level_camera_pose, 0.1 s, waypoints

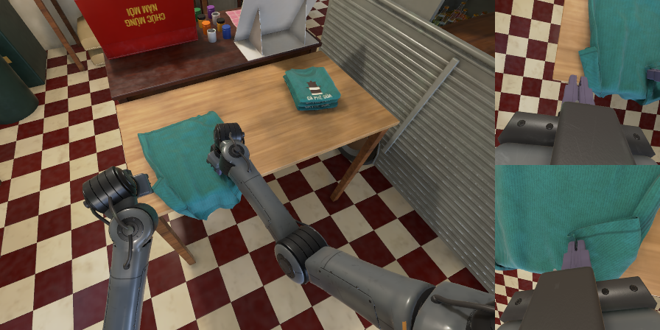R -99 706 457, -21 97 8, 71 10 70, 3. L -294 566 300, -20 87 46, 91 0 41, 5. Base. Head -32 56. Camera 1508, 0 83 56, 100 0 0
R475677364479597508571510570003 L426641325480587546591500541005 B500500500 E500500

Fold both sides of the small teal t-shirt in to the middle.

R475677364479597509572509569000 L426642325479586546591500541007 E503501
